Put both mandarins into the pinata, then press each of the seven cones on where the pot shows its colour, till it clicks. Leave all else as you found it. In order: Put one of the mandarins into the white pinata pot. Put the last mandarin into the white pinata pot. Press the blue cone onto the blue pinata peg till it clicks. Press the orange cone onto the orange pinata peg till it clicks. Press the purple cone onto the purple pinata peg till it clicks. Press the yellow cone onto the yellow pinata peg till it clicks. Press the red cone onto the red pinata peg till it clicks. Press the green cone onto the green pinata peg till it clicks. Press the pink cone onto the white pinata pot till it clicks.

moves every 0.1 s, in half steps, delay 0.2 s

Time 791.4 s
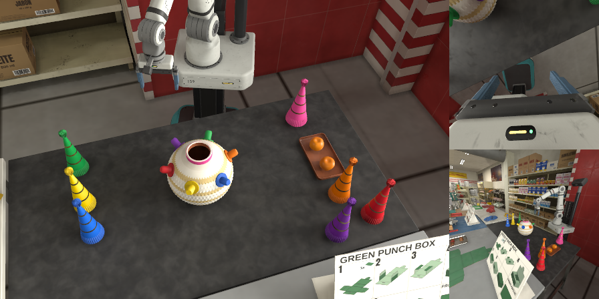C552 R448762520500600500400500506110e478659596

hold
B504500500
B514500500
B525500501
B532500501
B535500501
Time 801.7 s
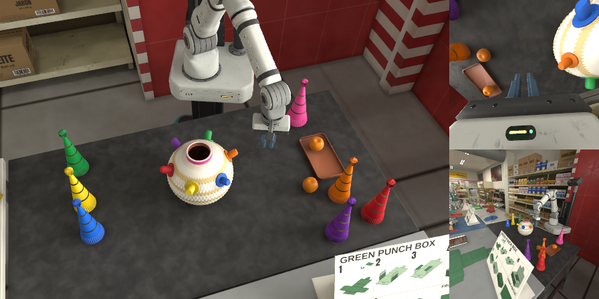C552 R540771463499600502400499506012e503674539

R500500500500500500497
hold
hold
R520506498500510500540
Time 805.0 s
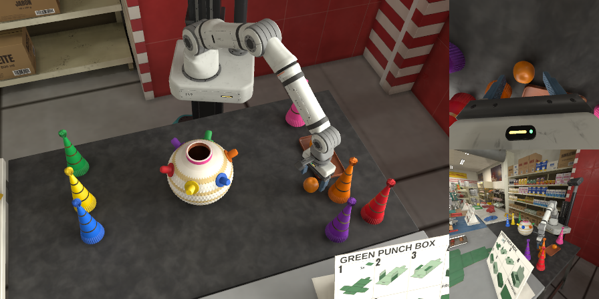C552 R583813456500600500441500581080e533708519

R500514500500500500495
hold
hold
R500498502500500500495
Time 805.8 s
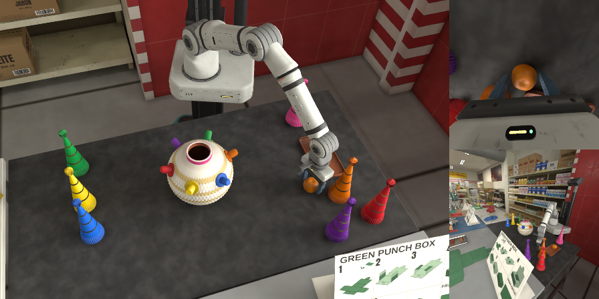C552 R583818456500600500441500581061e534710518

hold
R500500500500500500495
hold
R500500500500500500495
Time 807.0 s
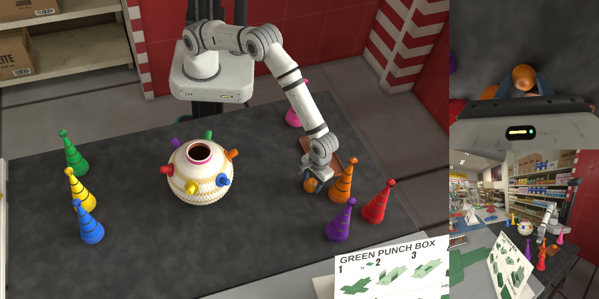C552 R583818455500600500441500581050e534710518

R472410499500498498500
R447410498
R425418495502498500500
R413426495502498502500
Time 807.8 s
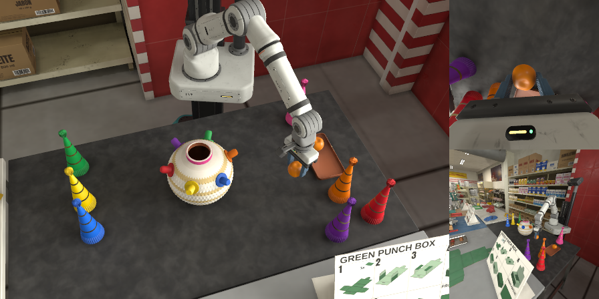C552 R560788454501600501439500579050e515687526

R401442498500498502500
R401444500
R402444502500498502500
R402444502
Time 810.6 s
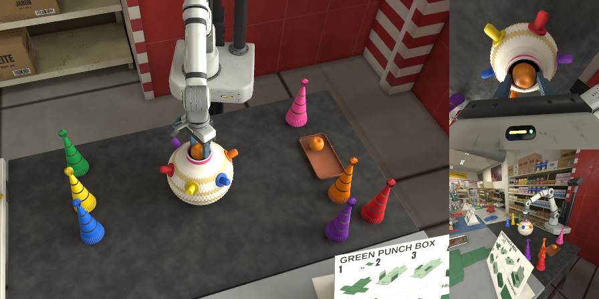C552 R485768455500600500434500575058e482670540

hold
hold
hold
hold
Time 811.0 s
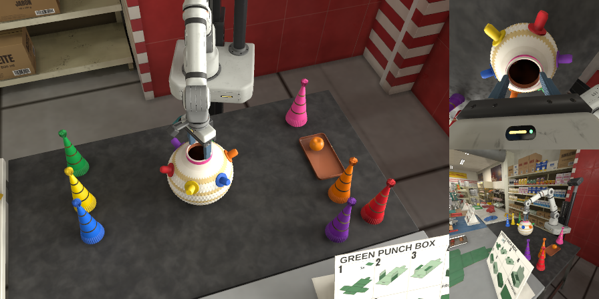C552 R485768455500600500434500575066e482670540

hold
hold
R502474500500500502514
R510452503
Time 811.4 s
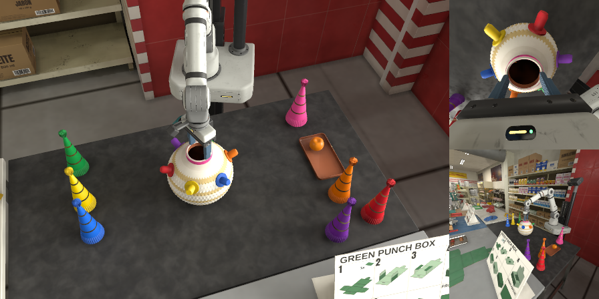C552 R485768455500600500434500575066e482670540

R544456517500498502500
R580476528
R601496536502498502500
R603504536
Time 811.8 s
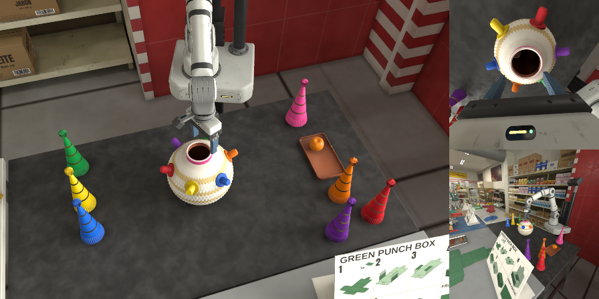C552 R492761458499600500433499575080e483669543

R601512536502498500500
R603514536
R601518538502496498500
R600518540
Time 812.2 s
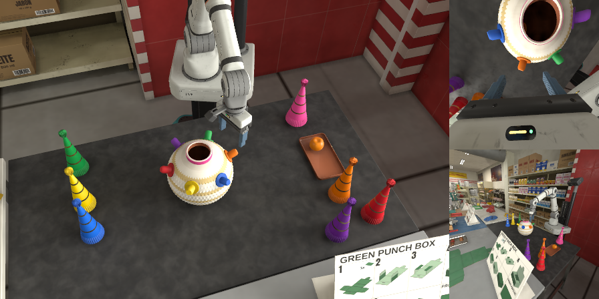C552 R514762465498600501433498574080e491667547

R599518538
R602518540500498498500
R600518540
R598518542502498498500
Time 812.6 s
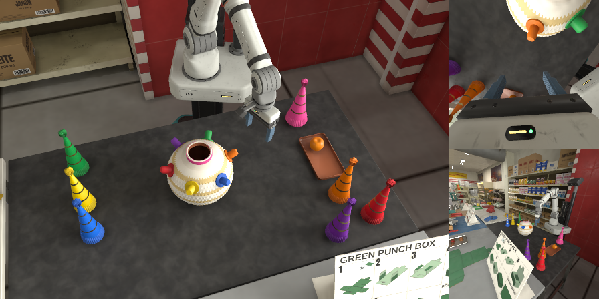C552 R538767475498600502431498572080e500668549

R598520542
R598522542500498498500
R598522544
R596522547500498498500
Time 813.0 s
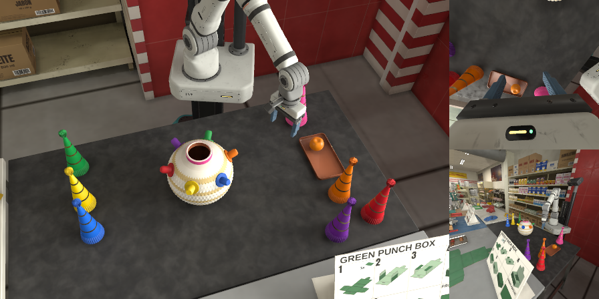C552 R557770483499600502430498572080e507670549

R596524547500496498500
R594528547498496498500
R590536545
R582544540498498498500
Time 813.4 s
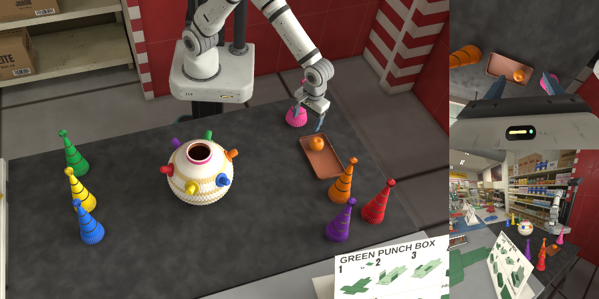C552 R578775493499600501429498570080e517673550

R560546529
R534540516
R513524506
hold
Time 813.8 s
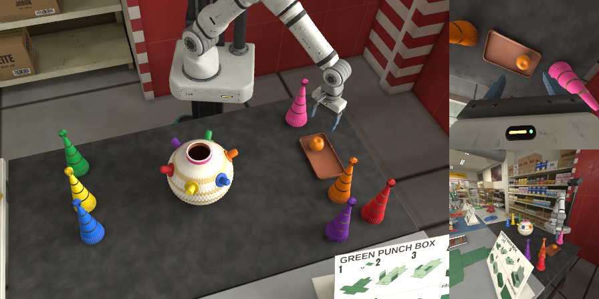C552 R593785501499600500428500569080e528679550

hold
hold
R498542498
R498584498
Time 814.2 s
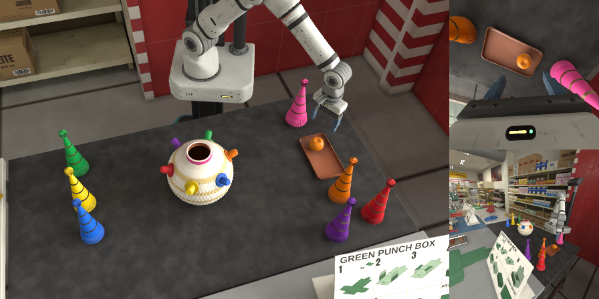C552 R594787501500600500428500569080e530680549

R500600498
R500586500
R498574502
R500564500500500498495
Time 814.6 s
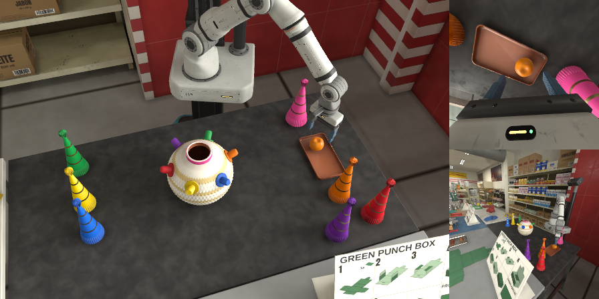C552 R593805501500600500428500569080e536687544

R502548498
R500532500
R500516500
R500506500500498500495
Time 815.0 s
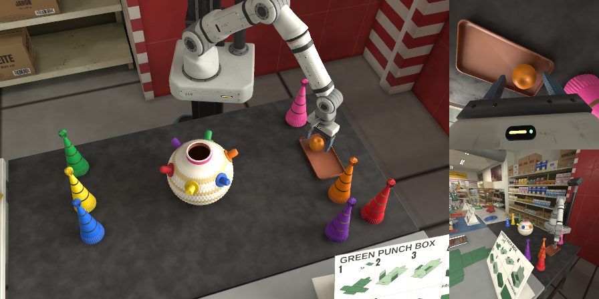C552 R593816501501600500428500569075e540692541

hold
R500498500500500500495
R500498500
R500498500500500500495
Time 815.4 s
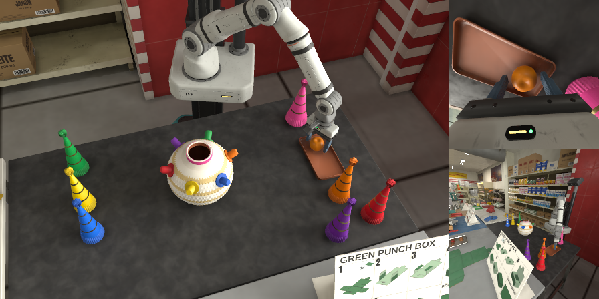C552 R593817501500600500428500569066e540693541

hold
R500500500500500500495
hold
R500500500500500500495
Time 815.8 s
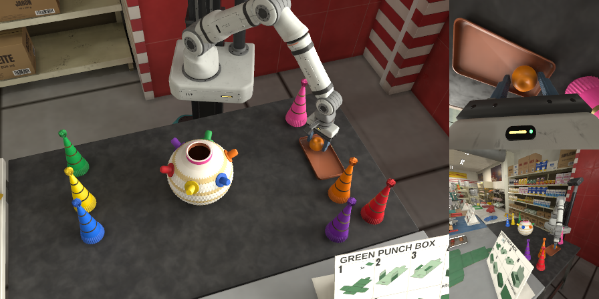C552 R593817501500600500428500569056e540693541

hold
R500500502500500500495
hold
R500500500500500500495
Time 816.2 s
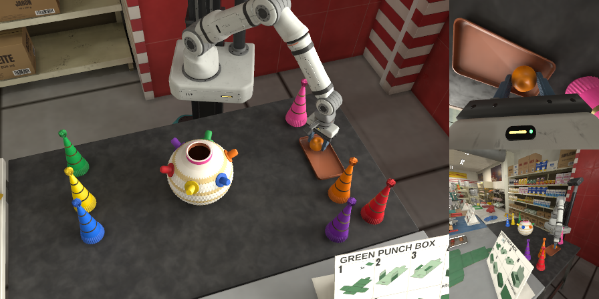C552 R593817501500600500428500569051e540693541

hold
R500500500500500500505
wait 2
R498472500
R496442499
R478420489
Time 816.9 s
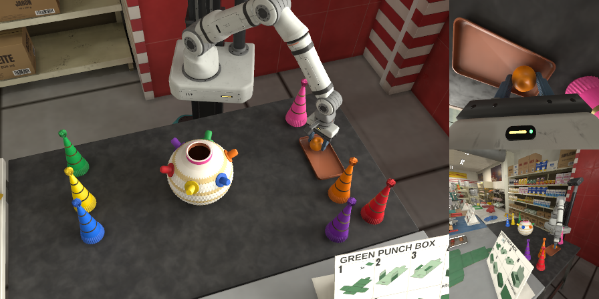C552 R593817501500600500428500569049e540693541

R457418477502502500500
R436424468
R423434461502502502500
R416442458
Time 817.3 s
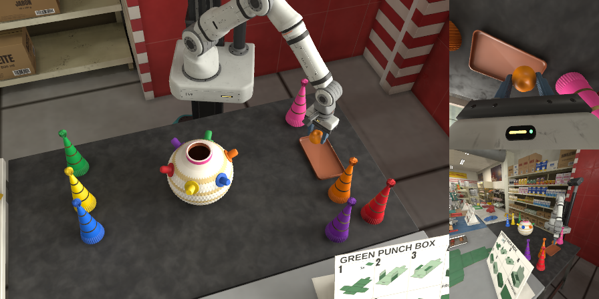C552 R587800497501600501428500570049e529682544

R414446458502502502500
R412448458500502502500
R412450458500502502500
R410452459500502502500
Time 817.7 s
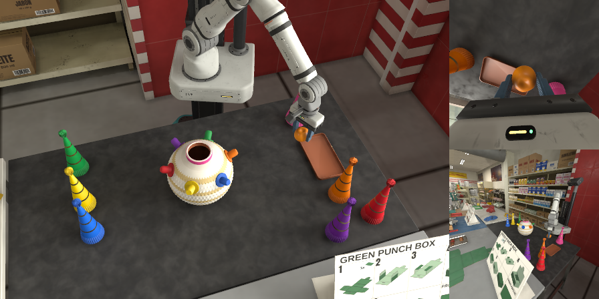C552 R569788488501600502429499571049e516675545

R410452459500502502500
R408452459500502502500
R409454461500502502500
R409454461498502502500
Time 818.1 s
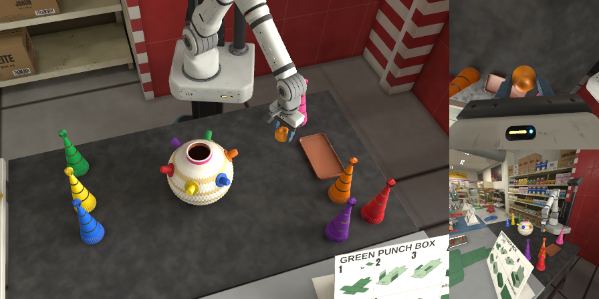C552 R552779480500600502430499571049e508672546

R409456463498502502500
R407456465498502502500
R407456465
R405456465498502500500
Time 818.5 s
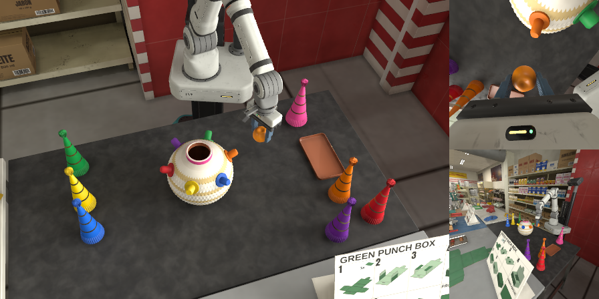C552 R530768471499600502431498573049e496668548

R403460466498504500500
R401466466
R401472466498502502500
R399484468498502500500
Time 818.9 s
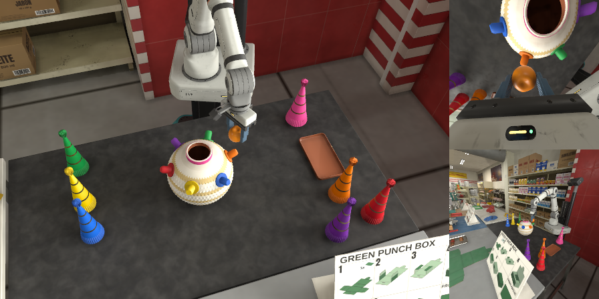C552 R512760464500600501432499574049e490667548

R404498470498502500500
R427514477500502500500
R458524487500502500500
R483518494
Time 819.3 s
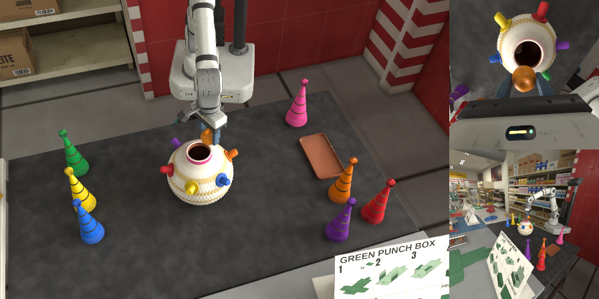C552 R489757457500600500434500575049e482668544

hold
hold
hold
hold
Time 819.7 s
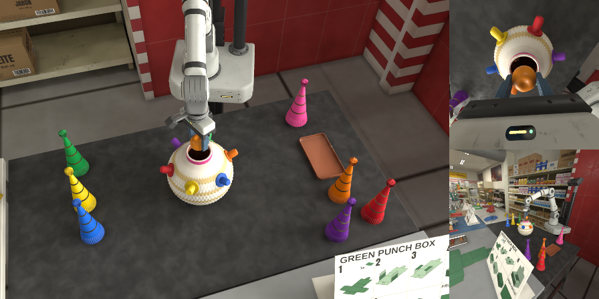C552 R485760456500600500434500575049e482669543

R500520500
R500540500
R500544500
R500530500500500500516
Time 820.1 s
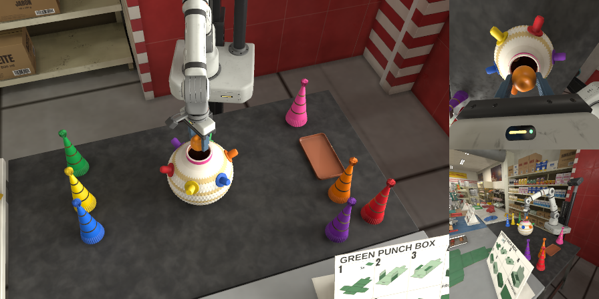C552 R485761456500600500434500575049e482669543

R500514500
R500504500
hold
hold
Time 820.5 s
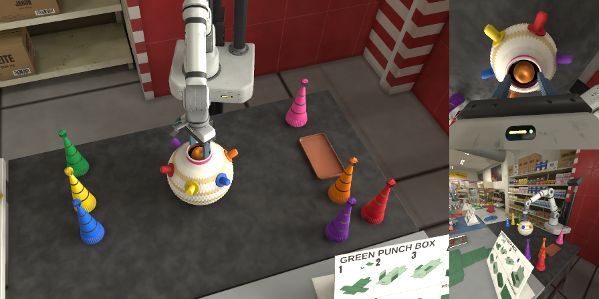C552 R485768455500600500434500575061e482670540

hold
hold
hold
hold
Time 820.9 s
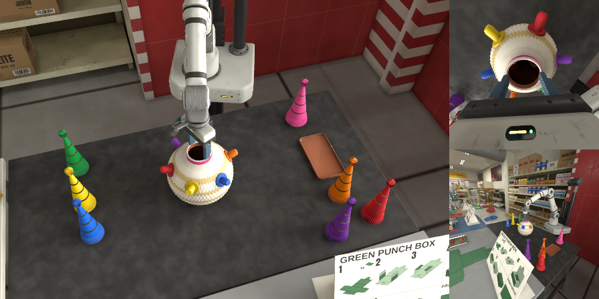C552 R485768455500600500434500575065e482670540

R500500500
hold
R500496500500500500519
R500476500498502502500
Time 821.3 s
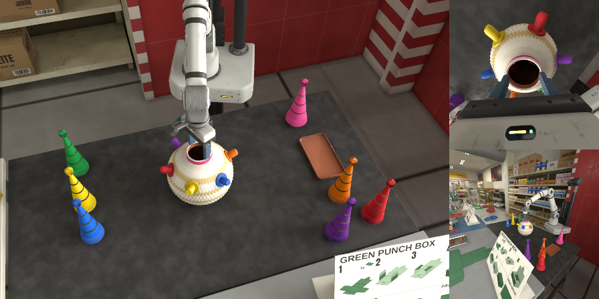C552 R485768455500600500434500575065e482670540

R496458497497504506500
R474460483492508515500
R449478464487514524500
R427502447484516530500
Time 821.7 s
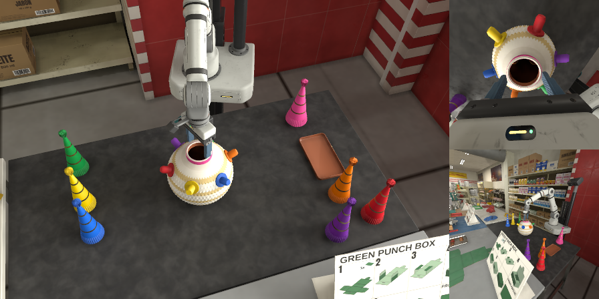C552 R485764455498600499435500576080e482669542

R414518438484516532500
R410530437486516530500
R408536439485514528500
R406538441485514528500
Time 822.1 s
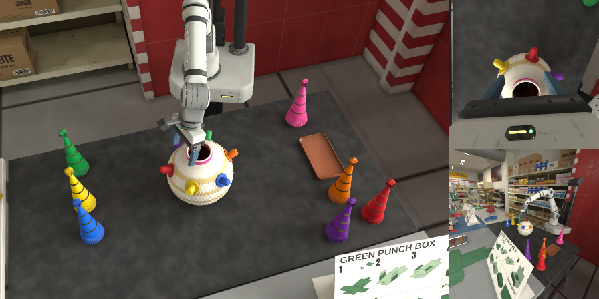C552 R468763443475596489446496584084e481673535

R406538441485514528500
R406540441485512528500
R406540443485512528500
R407540445483512528500
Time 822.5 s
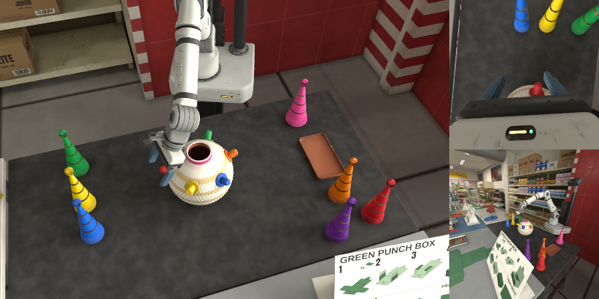C552 R451771432458589484455494589084e478679526

R407544445483512528500
R409548449483512528500
R414550454484514530500
R433542466485510526500
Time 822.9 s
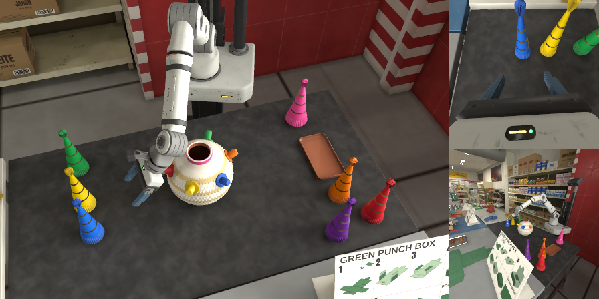C552 R431779420439577480464496593084e474690514

R455532479490506517500
R477516491495504509500
hold
hold
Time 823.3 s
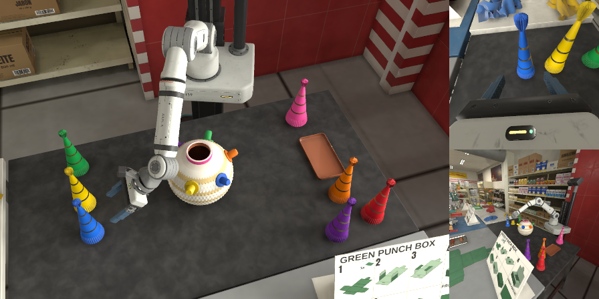C552 R417788413426563478472500596084e470703505

R500498502
hold
hold
R467528492
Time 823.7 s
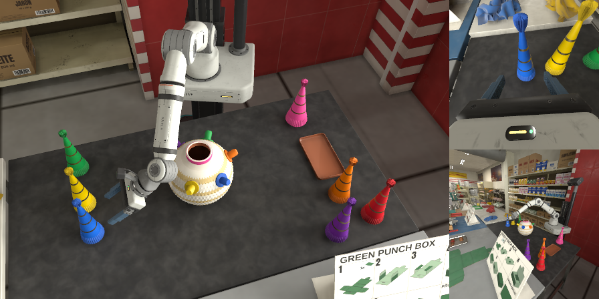C552 R416789412425562478472500596084e469704504

R436556486
R423566481
R434556484498498502500
R444546487
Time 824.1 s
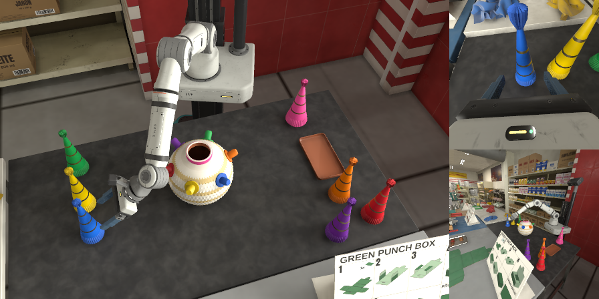C552 R407797410425562479473500596084e466709501

R452540490498500500488
R465530490500500500500
R475522495
R486512498
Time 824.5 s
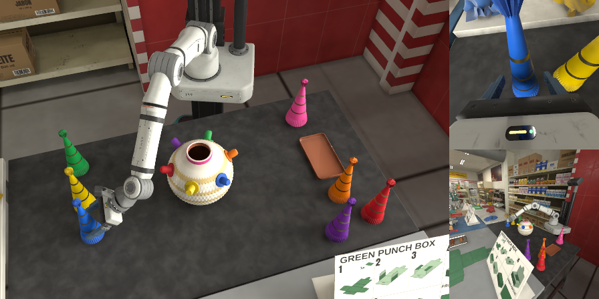C552 R395807407424562478472500596084e459720497

hold
hold
R502500500500500500460
R500500500500500500460
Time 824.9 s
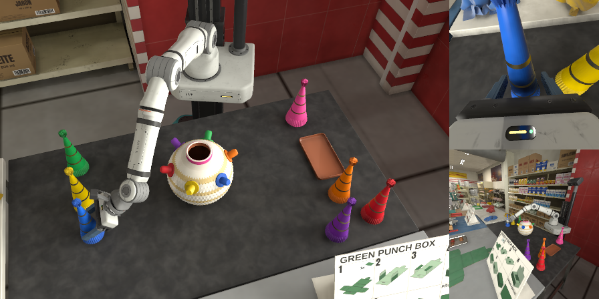C552 R393809407424561478472500596072e456723496

R500500502500500500460
R500500502500500500460
R500498500500500500490
R500498500500500500490
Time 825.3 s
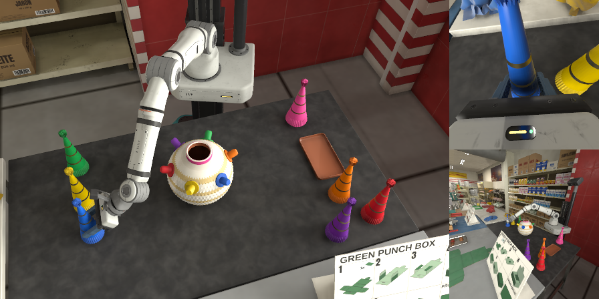C552 R393809407424561478472500596055e457723496

R500500500498500500490
hold
R500500500500500500500
hold
hold
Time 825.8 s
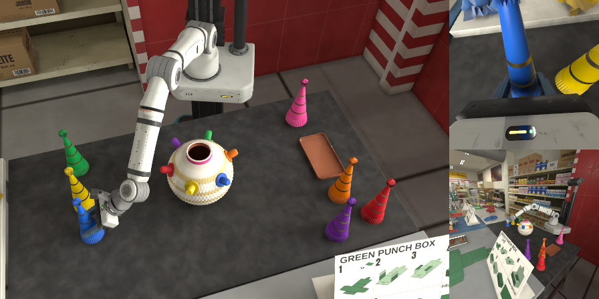C552 R393809407424561478472500596055e457723496

R502472500502498500500
R506444499506494501500
R526428497515486504500
R547430492525478505500
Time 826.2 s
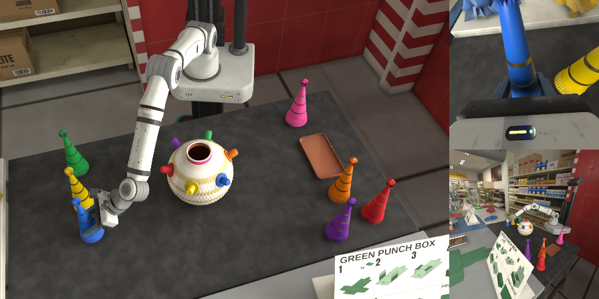C552 R393803406424561477470498595055e457720498

R573434487529476505500
R589438485527476505500
R599446484525476505500
R603452483523476503500
